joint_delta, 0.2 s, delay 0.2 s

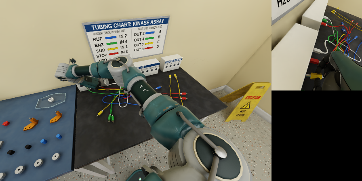R joints 89 14 -104 53 -108 102 -17, 680 -162 38, 31 -6 -95, -47 -88 -10, 0, tips 13 35 106, 19 55 108, 7 45 63, -10 43 56, -22 42 50. Torso joints 655. Base. Head -41 46. Camera 116 -54 528, 52 -45 -72, -65 -76 0

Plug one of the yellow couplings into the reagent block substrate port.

R500501500500500499499499t506521487i504481487m500499500r500500500l501500500 B500500500
